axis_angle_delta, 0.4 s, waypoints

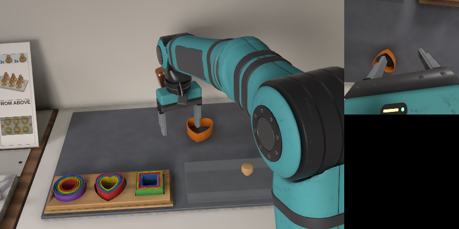R 726 105 71, -1 1 -100, -18 98 1, 85. Camera -168 233 734, 82 -10 -57, -16 -99 -6

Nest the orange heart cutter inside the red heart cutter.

position: 4.5 -6.4 -1.2; rotation: -0.22 -0.69 0.69 0.8
